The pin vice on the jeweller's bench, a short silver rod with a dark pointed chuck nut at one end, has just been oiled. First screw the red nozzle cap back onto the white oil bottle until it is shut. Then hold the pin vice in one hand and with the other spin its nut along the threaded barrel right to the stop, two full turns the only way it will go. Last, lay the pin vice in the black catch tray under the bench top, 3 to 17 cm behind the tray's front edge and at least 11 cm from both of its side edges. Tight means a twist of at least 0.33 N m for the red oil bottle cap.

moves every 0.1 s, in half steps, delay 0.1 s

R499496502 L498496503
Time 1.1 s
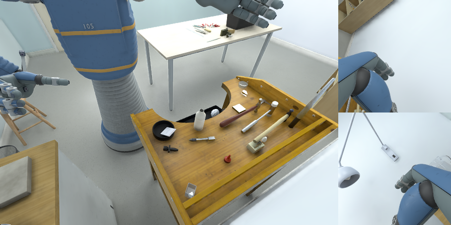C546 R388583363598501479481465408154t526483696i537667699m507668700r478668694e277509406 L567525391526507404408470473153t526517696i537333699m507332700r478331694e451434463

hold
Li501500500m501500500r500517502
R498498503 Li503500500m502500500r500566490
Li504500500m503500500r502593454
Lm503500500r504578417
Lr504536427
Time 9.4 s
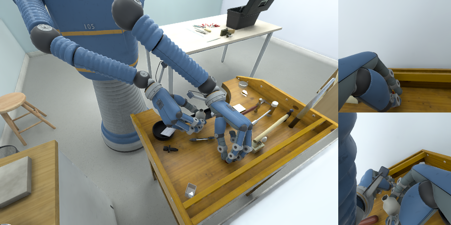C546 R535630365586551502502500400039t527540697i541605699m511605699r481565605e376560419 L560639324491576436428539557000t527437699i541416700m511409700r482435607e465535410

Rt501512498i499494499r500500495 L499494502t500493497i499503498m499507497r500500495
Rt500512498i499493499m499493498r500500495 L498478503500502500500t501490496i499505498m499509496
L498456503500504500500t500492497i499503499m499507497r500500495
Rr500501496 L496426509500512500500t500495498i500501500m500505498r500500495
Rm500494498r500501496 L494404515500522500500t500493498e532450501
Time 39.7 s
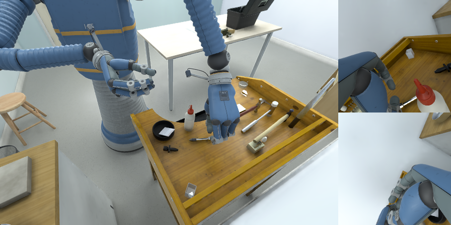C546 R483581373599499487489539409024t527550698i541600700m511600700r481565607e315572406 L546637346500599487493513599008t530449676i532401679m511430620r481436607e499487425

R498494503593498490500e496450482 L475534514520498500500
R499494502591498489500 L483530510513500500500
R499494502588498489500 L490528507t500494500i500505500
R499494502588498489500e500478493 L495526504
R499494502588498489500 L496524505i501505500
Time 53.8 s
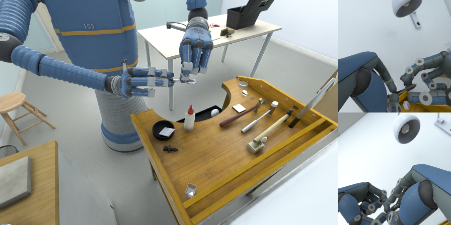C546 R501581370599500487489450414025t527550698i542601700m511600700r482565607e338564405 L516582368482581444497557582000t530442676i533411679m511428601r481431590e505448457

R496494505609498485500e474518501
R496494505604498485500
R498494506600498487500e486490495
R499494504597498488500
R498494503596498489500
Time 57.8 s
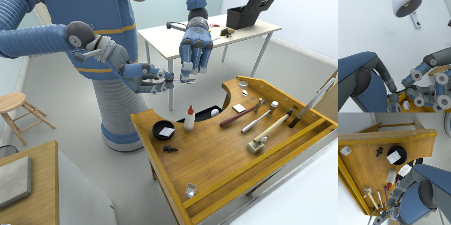C546 R501581370599499488501600500000t526561698i542590701m511585699r482566593e329551400 L516582368482581444497557582000t530442676i533411679m511428601r481431590e505448457

R497496508422500511500
R498496506422500511500t503507498i498493497r500502498
R498496506422500511500
R499498504416502512500
R498498503412502511500e526544512
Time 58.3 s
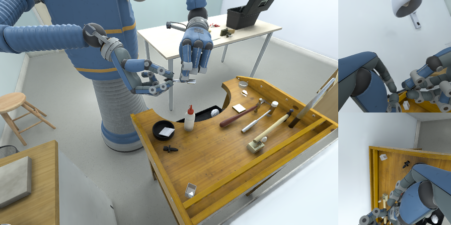C546 R501581371599500489494585448000t526562698i542590700m511585699r482569590e330549400 L516582368482581444497557582000t530442676i533411679m511428601r481431590e505448457

R496498505409502511500
R498496503404502511500
R496496505402502511500
R498498503397502510500e527548518 Lt500491497i502511493
R498498503396502509500
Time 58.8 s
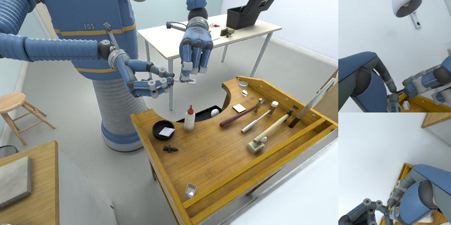C546 R501581371599501489489524404000t526562698i542590700m511585699r482569590e335558402 L516582368482581444497557582000t530442676i533411679m511428601r481431590e505448458

R498500503392502511500
R498500503386502512500
R496498502380500513500
R496498502376500515500
R496498502374500515500
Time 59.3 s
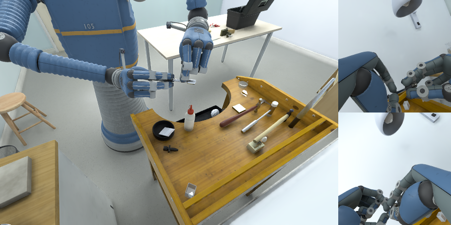C546 R501582371599501488490451414000t526562698i542590700m511585699r482569590e340561404 L516582368482581444497556582000t530442676i533411679m511428601r481431590e505448457

R497498500374500515500e566486515
R497496500374500515500
R497496500375500516500
R496494502375500516500
R496494502375500516500
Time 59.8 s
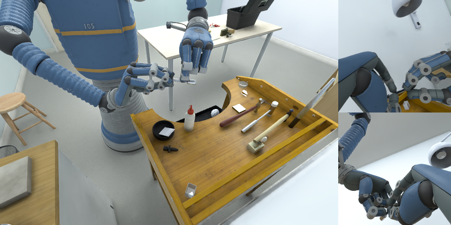C546 R501582370599500488500400501000t526562698i542590700m511585699r482569590e355554407 L516582368482581444497556582000t529442676i533411679m511428601r481431590e505448457

R496492502374500518500e553464513
R497492500374500518500e543452510
R497492500374502518500e533432502
R496492502376500519500e524410498
R496490502376500519500e518382499
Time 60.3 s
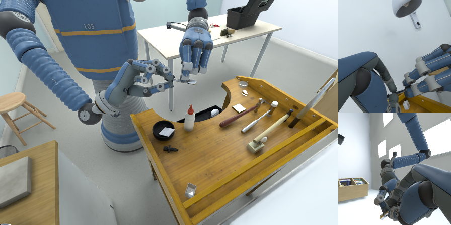C546 R501582370599499488509436577000t526562698i542590700m511584699r482569590e362543407 L516583368482581444497556582000t529442676i533411679m511428601r481431590e505448458

R496490502376500519500
R494492501381498518500e511360516
R493492502394498518500e510376517
R495492504419498514500t501504499i499496499e501412516
R494492505453498509500t499500500i500499500
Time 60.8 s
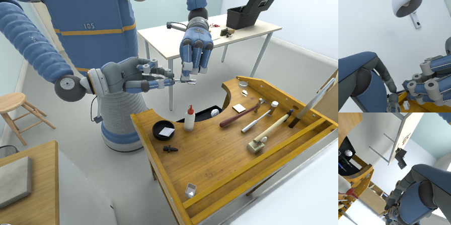C546 R501581370599499487513529595000t529561698i542590700m511583698r482569590e361507408 L516583368482581444497557582000t529442676i533411679m511428601r481431590e505448457

R495496506t498498500i500501500m500503501
Rt498497500i500502500m500505501
Rt499497499i500503499m500505500
Rt499494499i500507499m500511500r500499503
Rt499486500i499511500m500515501r500498508
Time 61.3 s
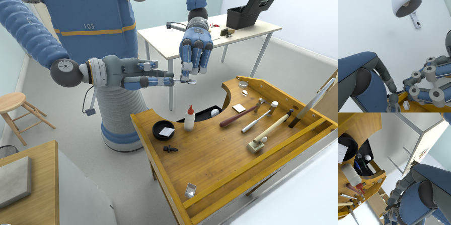C546 R501581370599500488511543590008t527557698i542593700m511588698r482569590e361503409 L516583368482581444497557582000t529442676i533411679m511428601r481431590e505448457

Rt499488500i499509500r500498508
Rt500494500r500499509
R493496502t500499500m500503500r500498508
R479496504t500496500i500505500m500506500r500498507
R457496507 L499496502
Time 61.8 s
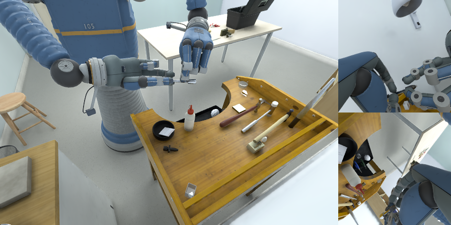C546 R500581370599500488511542590032t526545698i541603699m511603699r482565603e360503409 L516582368482581444497557582000t529442676i533411679m511428601r481431590e505448457

R424494511 L514496501
R401496515r500500501 L535500504503500500500
R404496515e438478486 L555518524507496500500
R425498513 L564540548512490501500
R457496507 L560558573516486502500e529530484
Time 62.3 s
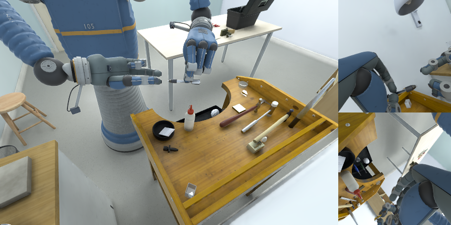C546 R484581372599500487512543590040t526542697i541608700m511608700r482564606e346495407 L522584370482582446496554584000t529442676i533411679m511428601r481431590e509450458

L555570587519484502500e526532482
L550576593522482501500
R498498503 L546578595523482500500
L545578597524482501500
L545580594524482501500
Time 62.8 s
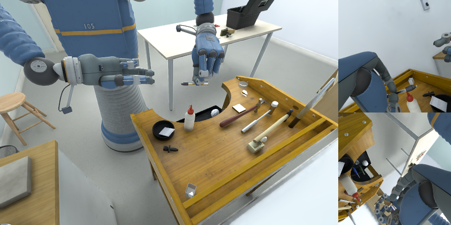C546 R481581373599500488511542590040t526542697i541608700m511608700r482564606e345494406 L535601388487589456485542589000t529442676i533411679m511428601r481431590e515456456

L545586589524484501500
L546592585524484501500
L545596577522484501500
L543602570522484501500
L540608560520486500500
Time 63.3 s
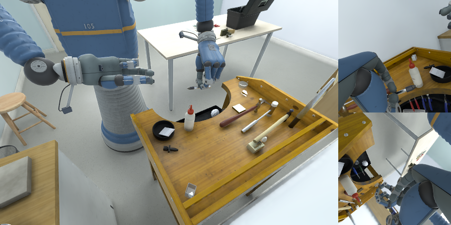C546 R481581373599500488511542590040t526542697i541608700m511608700r482564606e345494406 L545621407489595469473527592000t529442676i533411679m511428601r481431590e523467452

L537612553520486500500
R496496502 L536616545518486499500t502491498
L534620538516486499500e533604462
L532624531516488499500e529614462
L531626526514490498500
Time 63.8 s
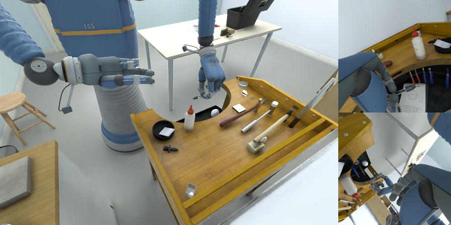C546 R481581373599500488511542590040t526542697i541608700m511608700r482564606e345494406 L553645417490597480464515592000t530442677i533411679m511428601r481431590e531483447

L529626522514490498500
L528624519514490498500
L525626516511490498500
L523626510508490499500
L515624504
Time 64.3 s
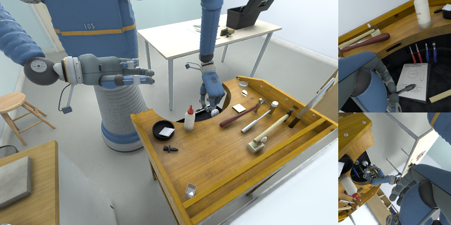C546 R481581373599500488511542590040t526542697i541608700m511608700r482564606e345494406 L560676422490599491457504590000t530441677i533411679m511428601r481431590e538512442

L510616497502496497500
L505594496
L502566494
L498534496
L497512498
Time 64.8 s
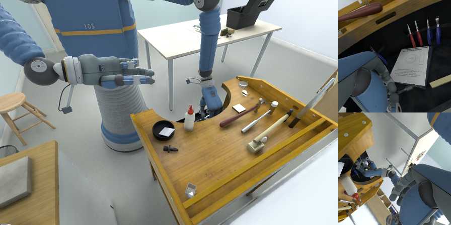C546 R481581373599500488511542590040t526542697i541608700m511608700r482564606e345494406 L562698422490599492455502589000t530441677i533411679m511428601r481431590e540529442

hold
L497496500
hold
hold
L501502498500504500500
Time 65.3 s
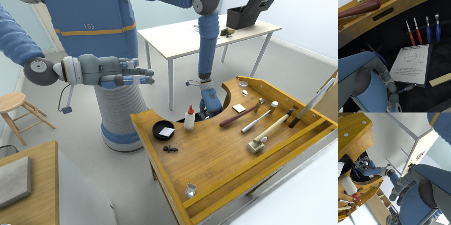C546 R481581373599500488511542590040t526542697i541608700m511608700r482564606e345494406 L562700422491599492455503589000t530441677i533411679m511428601r481431590e539532442

R498496503 L504510498500508500500
L504516498500510500500
L504518498
L500516500498504499500
L499514502t501493497i502508495
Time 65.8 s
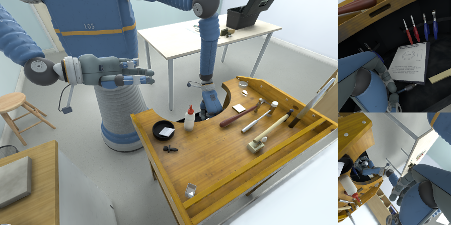C546 R481581373599500488511542590040t526542697i541608700m511608700r482564606e345494406 L563704421490599493460503591000t530441677i533411679m511428601r481431590e540536442

L496508502t500498499i500503498
Lt500501500i500499500
L499498502t500502500i500498500
Lt500504500i500496500
Lt500505500i499496500
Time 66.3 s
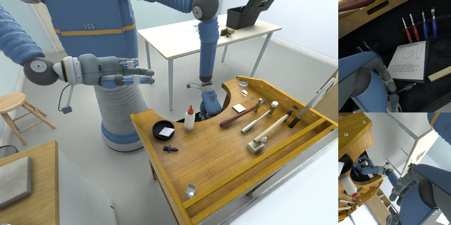C546 R481581373599500488511542590040t526542697i541608700m511608700r482564606e345494406 L563705421491599492460504592000t530444677i533408679m511428601r481431590e540538442

Li499495500m500502508r500503507
Lt500501500m500501509r500502508
Lm500500509r500502509
Lm500500505r500501509
Lm500500503r500502508
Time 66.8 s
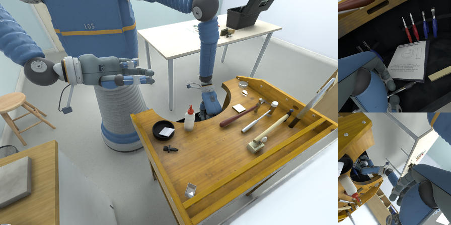C546 R481581373599500488511542590040t526542697i541608700m511608700r482564606e345494406 L563705421491599492460504592004t530447677i532403679m511430611r482434601e539538442

Lm500500504r500501505
Lr500500502
Lm500500504
L499494502m500500504
L499480502e493492492
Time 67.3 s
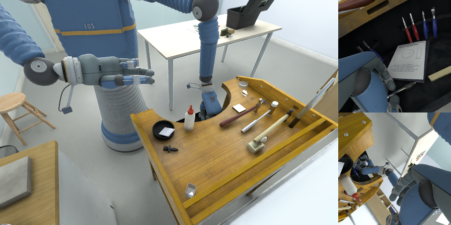C546 R481581373599500488511542590040t526542697i541608700m511608700r482564606e345494406 L563705421491599492460504592004t530447677i532403679m511430617r482435606e539538442

L499462502m500500503
L497444500
L496428502
L496408502
L496390505
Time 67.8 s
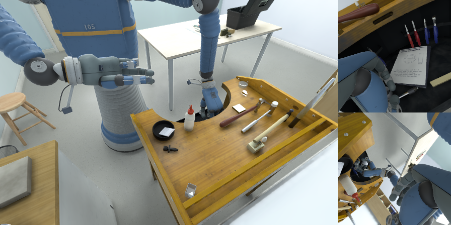C546 R481581373599500488511542590040t526542697i541608700m511608700r482564606e345494406 L563694421492599492460504591004t530447677i532403679m511430619r482435606e539527441

L494376511496500499500
L490370520491500498500
L484370531486500495500
L481370536484498495500
L478372539482498494500e501420528
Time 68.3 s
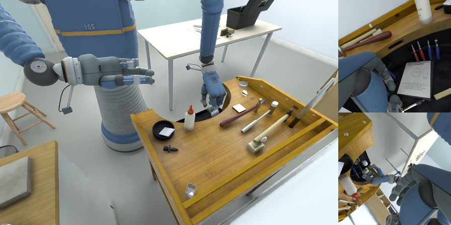C546 R481581373599500488511542590040t526542697i541608700m511608700r482564606e345495406 L562667425496599485459512591004t530447677i532403679m511430619r482435606e538503445

L477374538479498494500e500424527
L477380538481500496500
L479390534481500496500
L484410528485500496500
L489434522488500499500
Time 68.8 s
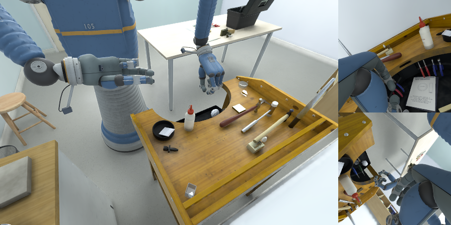C546 R481581373599500488511542590040t526542697i541608700m511608700r482564606e345495406 L558642431502596471459527587004t530447677i532403679m511430619r482435606e537488451

L492464514494500501500
L495484506
L498494503
hold
hold
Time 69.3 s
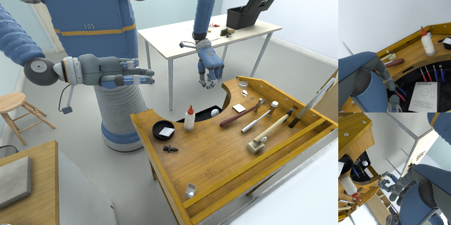C546 R481581373599500488511542590040t526542697i541608700m511608700r482564606e345494406 L557638433501595469459529587004t530447677i532403679m511430619r482435606e537485453

hold
hold
hold
hold
hold
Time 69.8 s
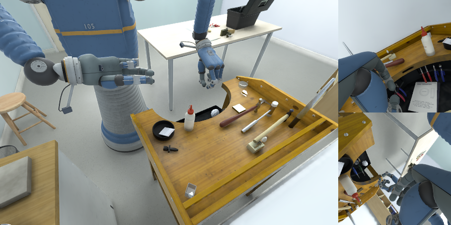C546 R481581373599500488511542590040t526542697i541608700m511608700r482564606e345494406 L557638433501595469459529587004t530447677i532403679m511430619r482435606e537485453

hold
hold
hold
hold
hold
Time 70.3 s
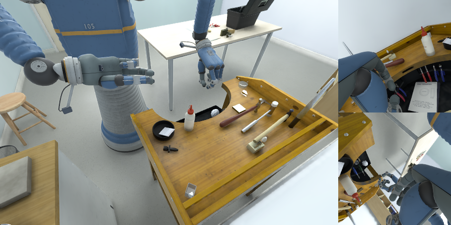C546 R481581373599500488511542590040t526542697i541608700m511608700r482564606e345494406 L557638433501595469459529587004t530447677i532403679m511430619r482435606e537485453

done
